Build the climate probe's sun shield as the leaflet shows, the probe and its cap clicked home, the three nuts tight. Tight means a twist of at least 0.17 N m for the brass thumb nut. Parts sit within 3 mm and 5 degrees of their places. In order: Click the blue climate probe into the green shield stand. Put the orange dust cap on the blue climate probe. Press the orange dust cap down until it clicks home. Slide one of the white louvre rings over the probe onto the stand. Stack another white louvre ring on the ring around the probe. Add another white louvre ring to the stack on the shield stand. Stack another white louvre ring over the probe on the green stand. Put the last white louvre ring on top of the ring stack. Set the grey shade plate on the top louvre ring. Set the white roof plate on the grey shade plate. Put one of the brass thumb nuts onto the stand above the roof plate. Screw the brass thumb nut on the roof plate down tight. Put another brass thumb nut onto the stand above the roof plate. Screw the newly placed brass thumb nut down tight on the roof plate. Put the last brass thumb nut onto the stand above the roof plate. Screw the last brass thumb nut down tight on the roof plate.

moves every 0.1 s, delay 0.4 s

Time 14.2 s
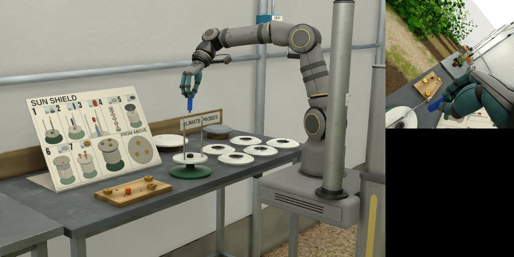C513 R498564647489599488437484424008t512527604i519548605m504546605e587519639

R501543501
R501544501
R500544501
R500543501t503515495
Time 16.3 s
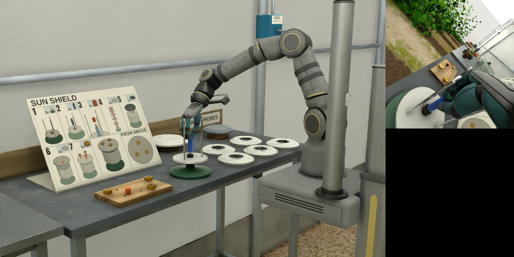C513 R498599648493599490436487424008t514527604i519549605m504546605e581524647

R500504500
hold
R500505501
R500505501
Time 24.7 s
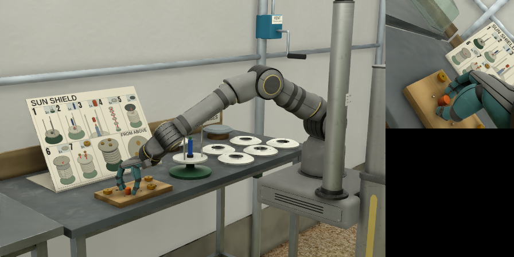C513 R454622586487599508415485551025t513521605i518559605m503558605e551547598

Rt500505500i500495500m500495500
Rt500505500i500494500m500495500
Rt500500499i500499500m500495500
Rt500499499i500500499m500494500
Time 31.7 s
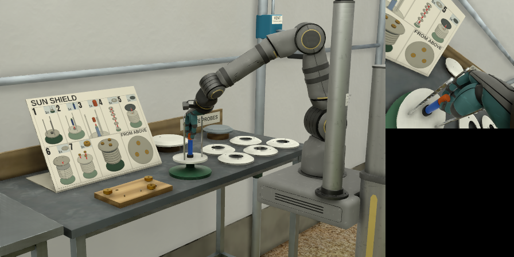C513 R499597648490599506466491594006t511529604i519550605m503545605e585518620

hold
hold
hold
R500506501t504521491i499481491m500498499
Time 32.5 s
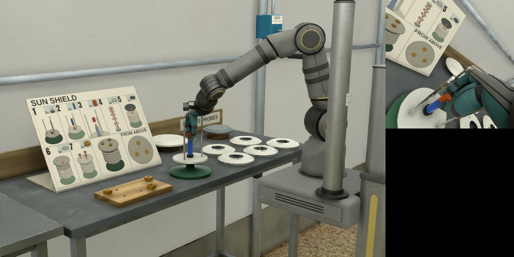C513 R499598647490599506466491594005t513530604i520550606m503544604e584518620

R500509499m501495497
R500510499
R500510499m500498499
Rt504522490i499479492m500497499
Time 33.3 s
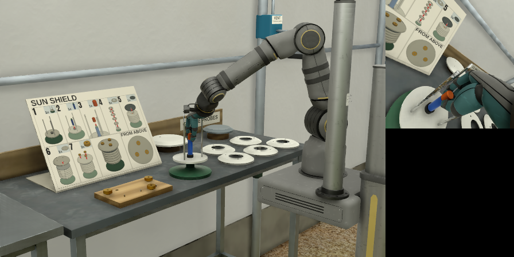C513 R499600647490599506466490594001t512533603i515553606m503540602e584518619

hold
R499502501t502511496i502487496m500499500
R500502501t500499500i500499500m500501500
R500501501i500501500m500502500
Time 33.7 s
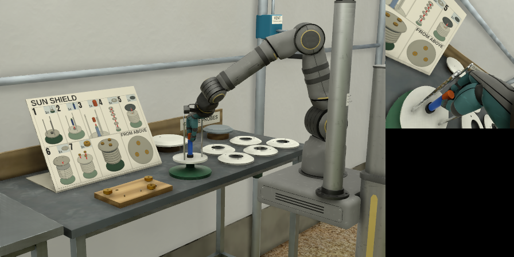C513 R499600647490599506466490594000t512534603i514555606m503538602e584518619

R501499500t500498500m500502500
Rt500498500i499501499m500503500
R500498501t500497500i499502499m500504500
Rt500491501i501505499m499516502
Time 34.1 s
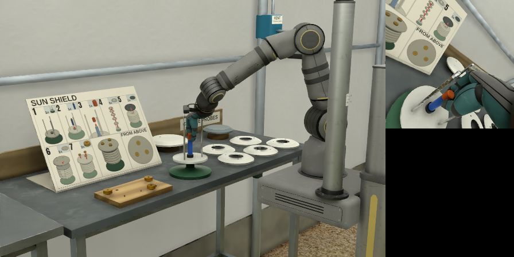C513 R499600647490599506466491594003t511532603i514557607m503539601e584518620

R500499501i502504499m500520504
Rt501493501i503500499m500517503
Rt501496501i503497500m501506502
Rm500499501
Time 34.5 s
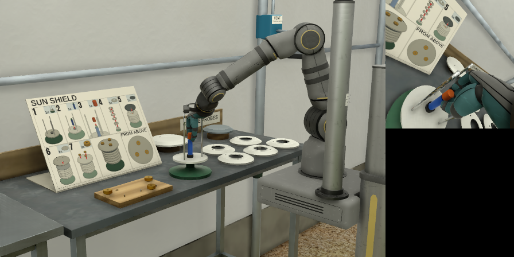C513 R499599647491599506466491594015t512527603i514560606m503549603e584518620

R500499501m500498500
R500494502t501503500i501498500
R500488502t501500500m500498500
R500482502
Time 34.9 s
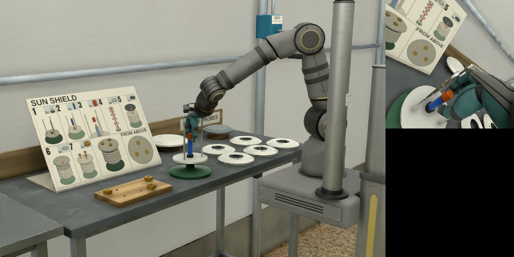C513 R499599646491599506466491594025t512521604i517559606m503559606e584518620

R499479502500500501500t500499500m500499500
R500472502
R500466502
R500461501
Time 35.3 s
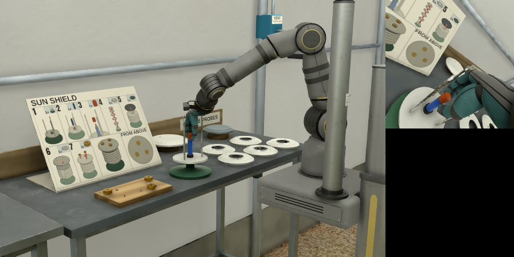C513 R499595647491599506466491594023t513522604i518557606m503557605e586517620

R500461501
R500467501
R500476502
R500487501
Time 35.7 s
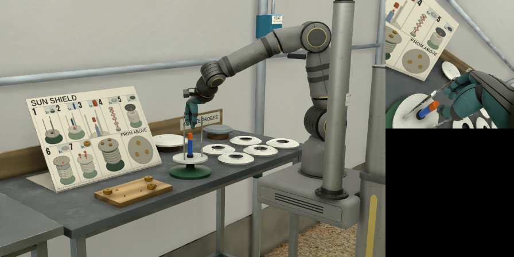C513 R499582647490599506466491594023t513522604i518557606m503557605e590516621

R500495501
hold
hold
Rt503501500i500504500m500501500
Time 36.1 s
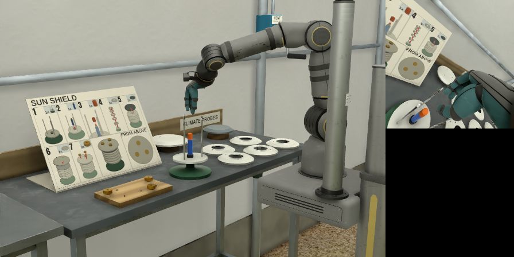C513 R499575647490599506466491594023t513522604i518557606m503557605e592516622

Rt523513498i501516501m500511503
Rt539529487i503541493m500535502
Rt539543474i504551483m500558489
Rt518549464i503541479m500555480
Rt495541468i502523483m501533482
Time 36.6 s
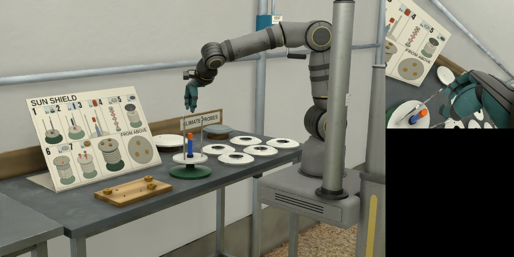C513 R499574647490599506466491594024t520524605i518562606m503560606e592516622

Rt492523481i501510490
Rt495507494i499501499m500502498
Rt499494505i494481515m499482511
Rt493482511i491454524m499443513
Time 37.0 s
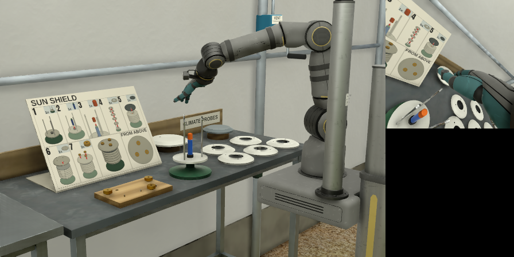C513 R499574647490599506466491594026t554581567i522616586m504623591e592516622

Rt484471510i494433517m501419486
Rt473464500i498441505m502435464
Rt475469496i501465497m502469464
Rt484482495i501487497m501493482
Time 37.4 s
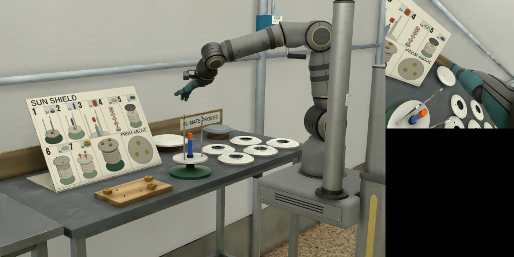C513 R499574647490599506466491594010t549578570i516599599m503601603e592516622

Rt493492497m500498494
Rt496496498i500498500m500500495
R500500501502501500500t497497498i500498500
R500502501505501500500i500499500
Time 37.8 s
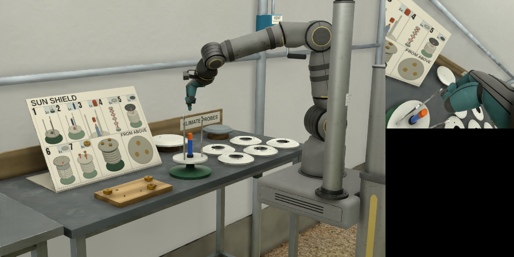C513 R499574647490599506466491594000t522541571i514542605m505537567e592516622

R500505500509501500500
R500508500513500500500
R500513499514500500500
R500520500512500500500
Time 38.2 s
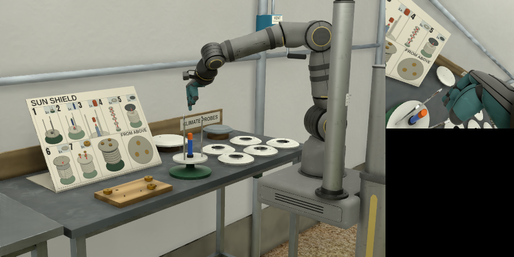C513 R499575647490599509467489594000t518538568i514541605m505537563e592516621

R500527500508500500500
R500531501
R501531501
R501527501
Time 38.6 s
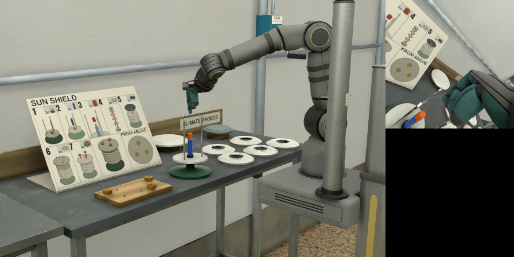C513 R499579647490597524467474591000t517537568i514541605m505537562e589517620

R501519501
R500510501
hold
R500500501
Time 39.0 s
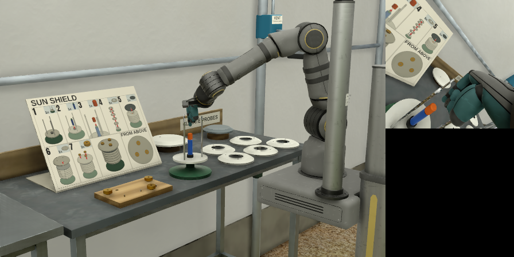C513 R499590647490596528467471590000t517537568i514541605m505537562e585518619

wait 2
R501500501
R500501501
R500503501
R500503501
R501503501
R501503501
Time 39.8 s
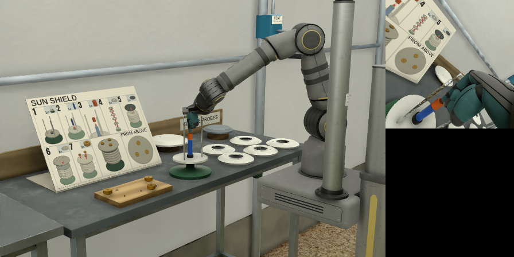C513 R499593647490596527467471590000t517537568i514541605m505537562e584518618

hold
hold
Ri500499500
R500505501
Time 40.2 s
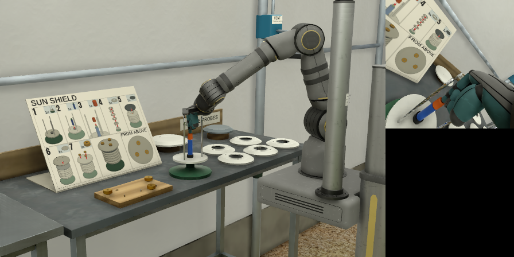C513 R499594647490596528467471590000t517537568i514541605m505537562e583518618

R500508502i500498499
R500510501
hold
R501510501i501496499
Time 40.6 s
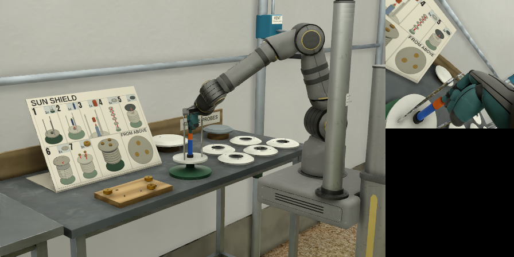C513 R499594647490596528467470590000t517537568i514541605m505537562e583518618

R501511502
Ri501494498
R500512502
Ri501494498
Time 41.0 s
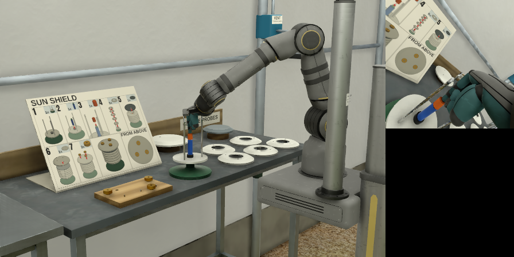C513 R499594647489595528468470590000t517537568i514543605m505537562e583518618

Ri501494498
Ri501493498
Ri501492497
hold
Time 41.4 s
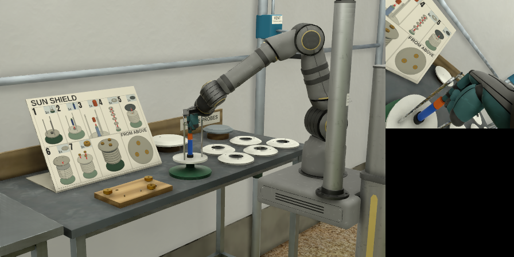C513 R499594647488595528468469590000t517537568i514543605m505537562e583518618

Ri501495498
hold
Ri501496499
R501513500
R501514501
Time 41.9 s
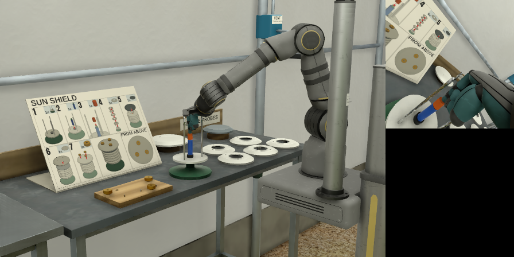C513 R499594647489595528468469590000t517537568i515540604m505537562e583518618

R501515501
R500516501
hold
Ri500493498
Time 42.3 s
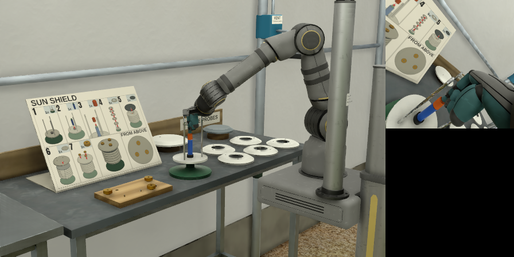C513 R499594647488595528468469590000t517537568i515542605m505537562e583518618

hold
hold
hold
R501517501
R501519501
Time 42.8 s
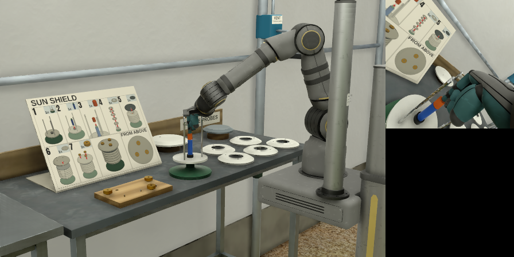C513 R499594647488595529468469589000t517537568i514542605m505537562e582518618

R501520501
R501521501
hold
hold
Ri501493497
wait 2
R500519501
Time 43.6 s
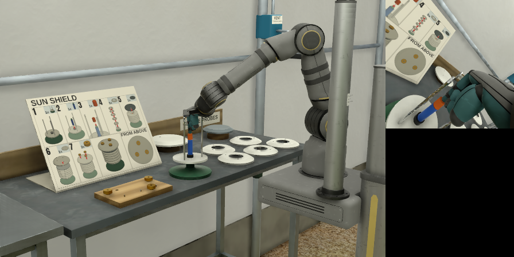C513 R499594647487595529468469589000t517537568i514541605m505537562e582518618

R500518501
R500516501i501494497
R501514501
R501512501
R501510501i500498499
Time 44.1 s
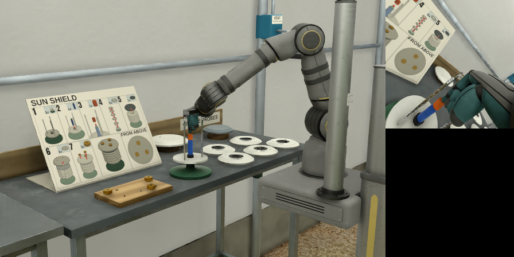C513 R499594647488595529468469589000t517537568i515539604m505537562e582518618

R501508500i500499499
R500506500i500500499
R500505500
R500503501i500501500
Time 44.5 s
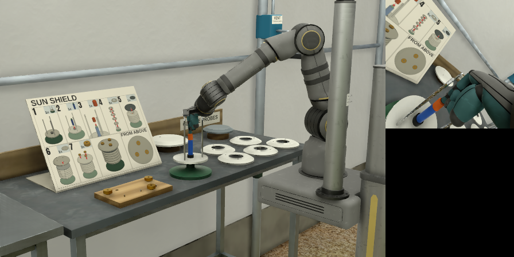C513 R499594647489595528468470590000t517537568i515538604m505537562e583518618

R501501501i499502500
R501500501
R500499501i499503500
R500498501i499504501
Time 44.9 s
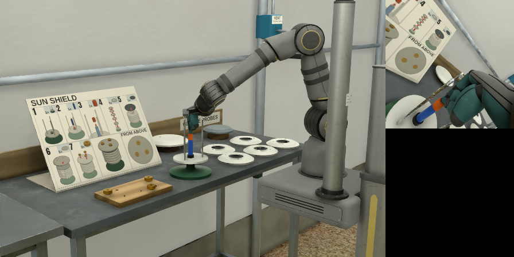C513 R499594647489595528467470590000t517537568i515538604m505537562e583518618

R500496501
R500495501i500502501
R500496501
hold
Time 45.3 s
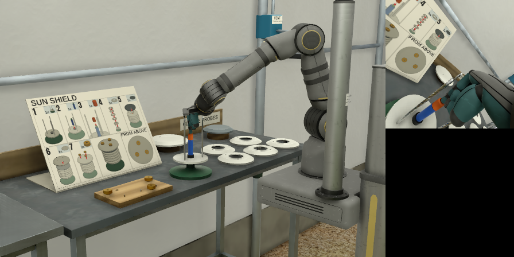C513 R499593647490596527467471590000t517537568i515538604m505537562e583518618

hold
hold
R501502500
R502504499499500499500
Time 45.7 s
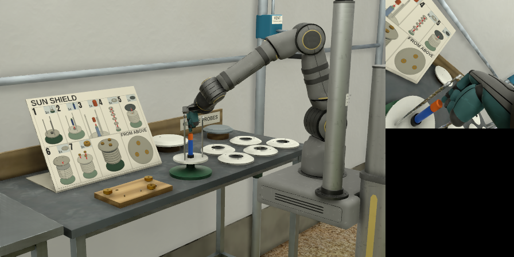C513 R499592647490596528467471590000t517537568i515540605m505537562e584518618

hold
R501502500
hold
hold
hold
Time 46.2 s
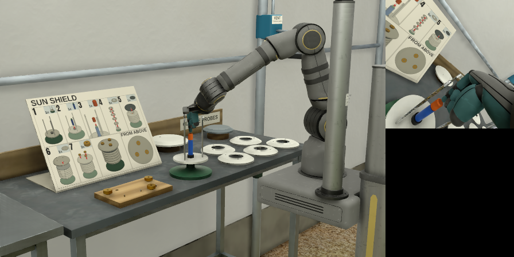C513 R499593647491596527467472590000t517537568i515540605m505537562e584518618

R500502501
R500503501
R501504501
R501504501
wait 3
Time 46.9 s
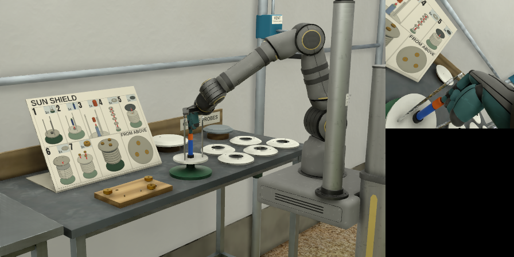C513 R499594647491596527467472590000t517537568i515541605m505537562e583518618

R500505501i500499500
R500508501
R500511501i500498499
R501512501i500497499
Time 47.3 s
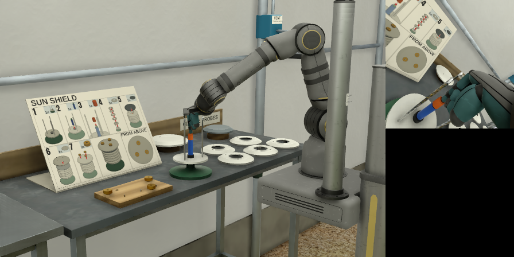C513 R499594646490596527467471590000t517537568i515541605m505537562e583518618

R501514502
Ri500497499
R500515502i501494498
hold
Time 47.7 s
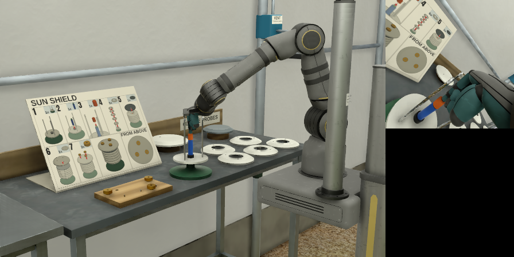C513 R499594646489596527467471590000t517537568i514544606m505537562e583518618

R501515502
R501516502
hold
Ri501492497
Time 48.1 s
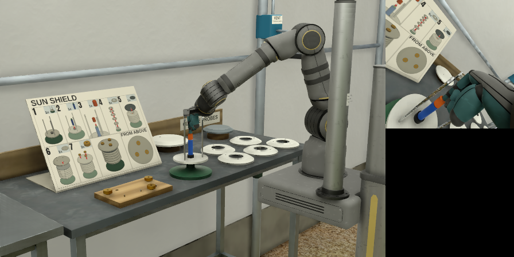C513 R499594646489595528467470590000t517537568i514545606m505537562e583518618

Ri502489496
Ri502488496
Ri502487495
hold
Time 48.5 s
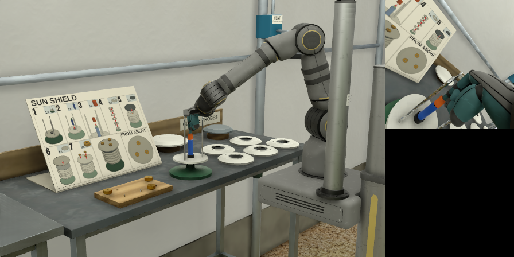C513 R499594646489595528467470590000t517537568i514545606m505537562e583518618

hold
R501517502i502489496
R501518502
R501520501i502489496
R501520501
